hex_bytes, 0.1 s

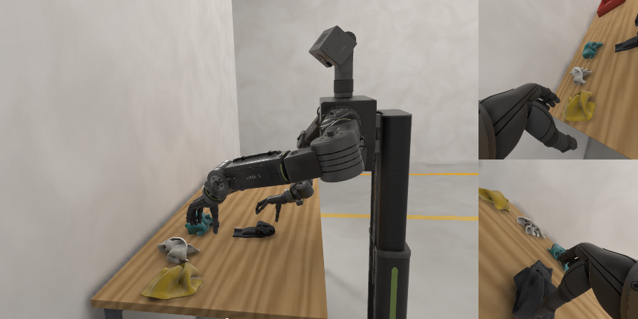R 90 586 1439, -44 90 2, -90 -44 6, 81, tips 12 -8 104, 18 85 106, 3 86 105, -11 87 103, -23 85 87. L -118 405 944, -6 100 6, 68 8 -72, 66, tips 12 0 104, 18 -78 105, 4 -79 105, -11 -79 102, -23 -80 90. Base. Camera 676, -1 22 98, 100 6 0

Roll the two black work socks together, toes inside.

80080080080080080000A8008008008008008008008008008008008008008008008028088518008008002E3800800800800800800800800800800800800800800800800800800
